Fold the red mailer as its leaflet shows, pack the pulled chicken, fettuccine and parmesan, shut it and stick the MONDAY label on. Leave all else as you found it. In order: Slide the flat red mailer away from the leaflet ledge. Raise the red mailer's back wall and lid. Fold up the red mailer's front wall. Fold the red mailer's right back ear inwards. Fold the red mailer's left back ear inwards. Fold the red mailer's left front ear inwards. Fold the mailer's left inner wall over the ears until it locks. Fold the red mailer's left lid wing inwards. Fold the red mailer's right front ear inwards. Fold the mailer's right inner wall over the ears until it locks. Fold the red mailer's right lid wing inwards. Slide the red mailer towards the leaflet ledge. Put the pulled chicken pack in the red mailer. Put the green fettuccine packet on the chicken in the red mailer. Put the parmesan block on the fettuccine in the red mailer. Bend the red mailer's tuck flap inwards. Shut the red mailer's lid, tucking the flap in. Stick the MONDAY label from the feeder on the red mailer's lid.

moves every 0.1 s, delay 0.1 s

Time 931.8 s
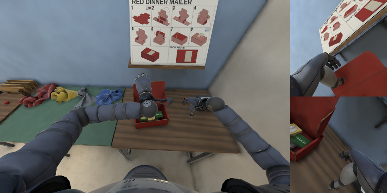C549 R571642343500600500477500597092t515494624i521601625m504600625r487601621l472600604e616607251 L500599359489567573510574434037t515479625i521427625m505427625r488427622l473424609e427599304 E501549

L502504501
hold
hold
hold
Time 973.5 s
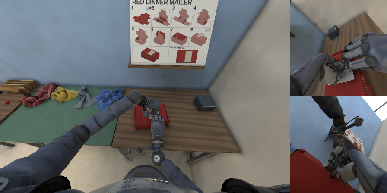C549 R514644328507546588496412547015t515531624i521561626m504561625r487561622l472564609e568634216 L513647340502600501407502462004t516461622i521444624m504441624r487438622l472436609e423614291 E501549

R501497496481501498500e496498491
R500496494483500499500t497499500e501499496
R500497495486499499500t500502500e504500502
R500498496491500499500t501503500e506500504
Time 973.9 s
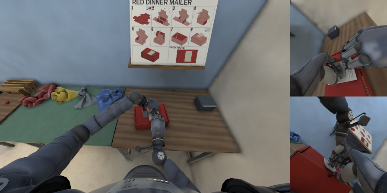C549 R514643325509566575494426567016t514530624i521561626m504561625r487561622l472564609e568633215 L513647341502600501407502462004t516461622i520444624m504441624r487438622l472436609e423614291 E501549

R501499496494500499500e506499503 Lm500498501
R501499495496500500500e504499499
R501499495496500500500
R500499496
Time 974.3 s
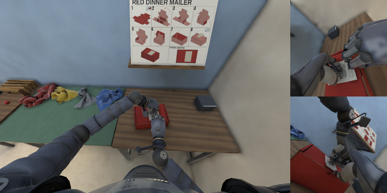C549 R515643323509571570494431572013t514532624i521561626m504561625r487561622l472564609e570633215 L513647340502600501407502462004t516461622i521444624m504441624r487438622l472436609e423614291 E501549

R500500498498500500500
hold
hold
R501501500
